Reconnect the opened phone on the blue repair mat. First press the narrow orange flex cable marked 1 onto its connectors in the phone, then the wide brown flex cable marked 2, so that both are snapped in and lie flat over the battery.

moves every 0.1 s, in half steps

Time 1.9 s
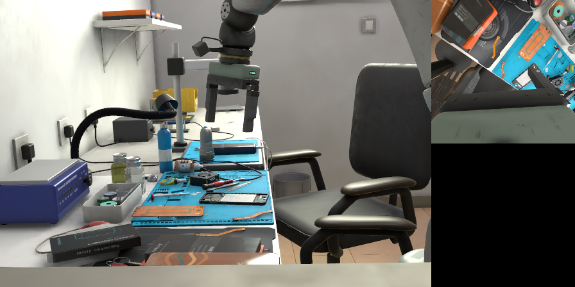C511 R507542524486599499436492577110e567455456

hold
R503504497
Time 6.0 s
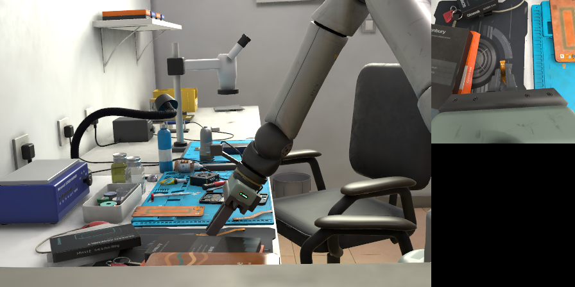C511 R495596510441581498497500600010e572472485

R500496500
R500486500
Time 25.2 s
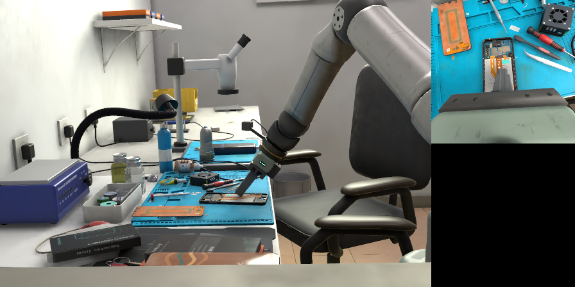C511 R513594574440579513521500598000e569491500

hold
R498542501
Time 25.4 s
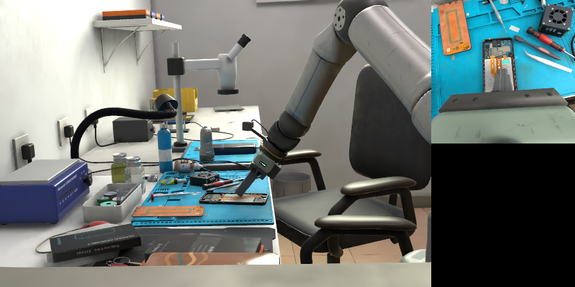C511 R513594574439578513521499598000e570491500

R498524501
R497506499
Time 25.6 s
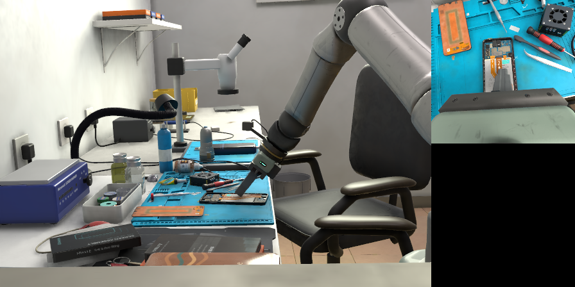C511 R513594574440579513521500598000e569491500

R497502499
hold
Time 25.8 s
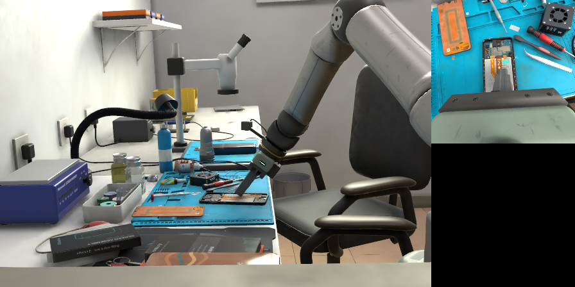C511 R513594574441580513521500598000e569491499

hold
R499492498
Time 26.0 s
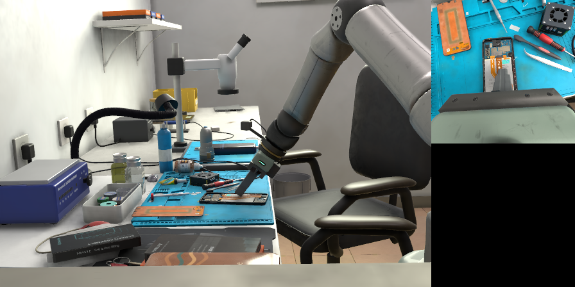C511 R513594574441580513521500598000e568490499

R501478496e506484492
R505458488e509468481
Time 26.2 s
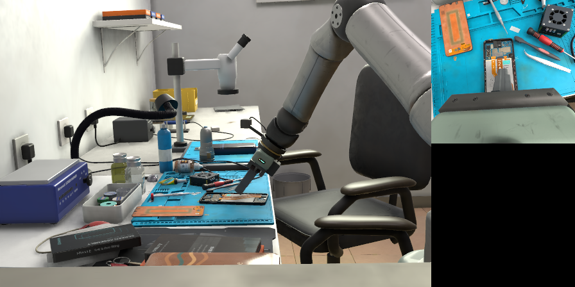C511 R512592574441580513521500598000e569489498

R512446477499500498540e507454468
R520444458499500496540
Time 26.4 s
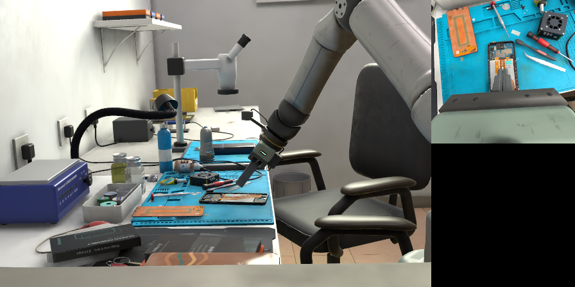C511 R514586571442580513521500598014e570484495

R528452441498500494540
R528464441499500496519
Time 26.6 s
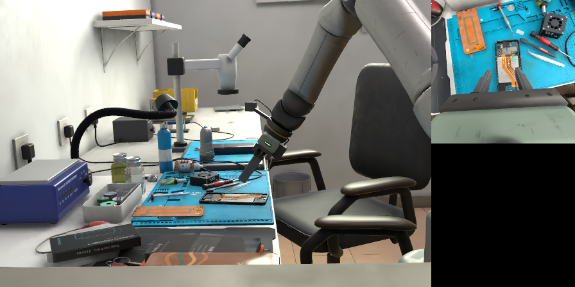C511 R517580565443581512522500598054e571477489

R524476449499500498500
R518486463
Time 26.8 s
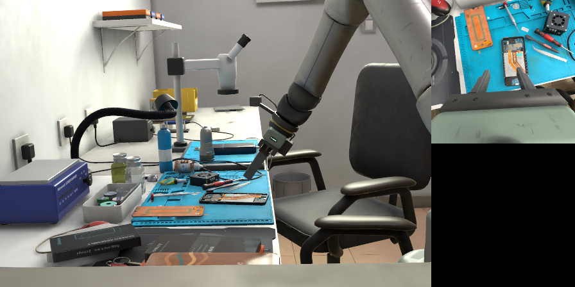C511 R520577559444582513522500598059e573472485

R511490476
R508494487
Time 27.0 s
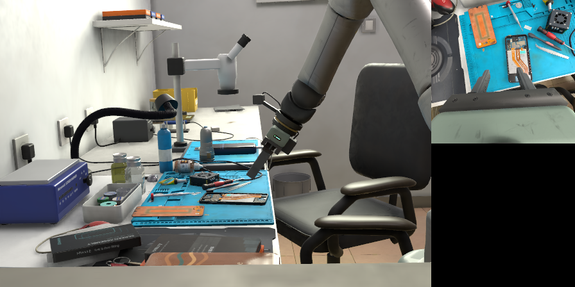C511 R521576557444582513522500598059e574470483

R504496492
R503500495
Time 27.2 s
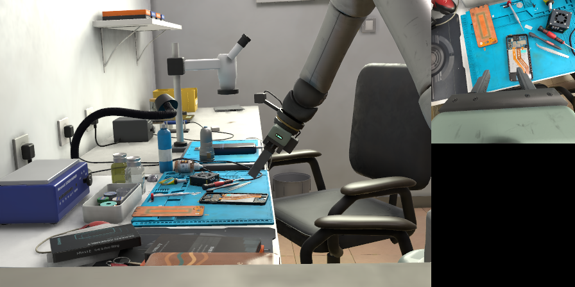C511 R522575555444582512522500598059e574469482

hold
hold
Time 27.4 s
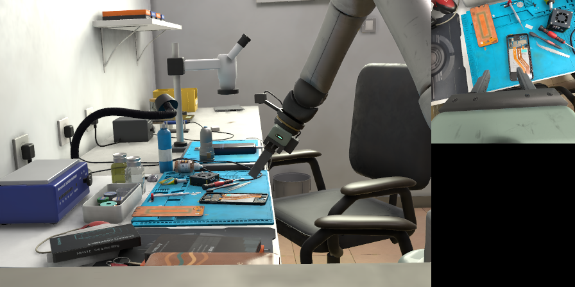C511 R522576555444582512522500598059e575469482

hold
hold
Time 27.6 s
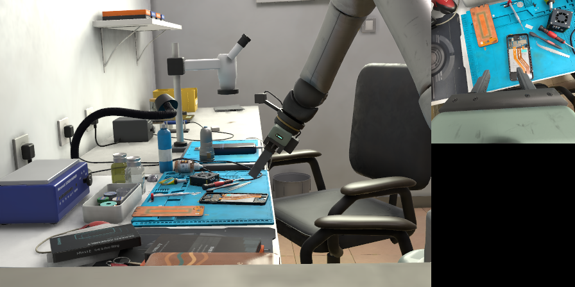C511 R522576555444582512522500598059e575469482

hold
hold
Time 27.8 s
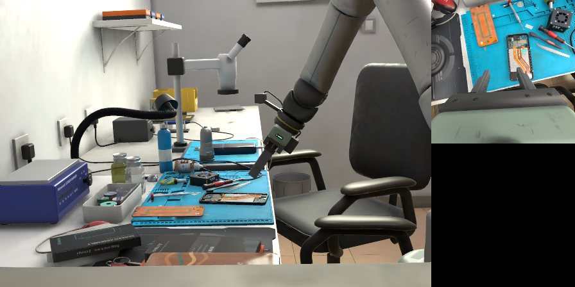C511 R522576555444582512522500598059e575469482

hold
hold
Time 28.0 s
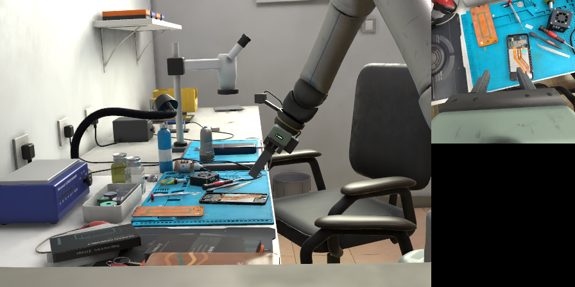C511 R522576555444582512522500598059e575469482

done
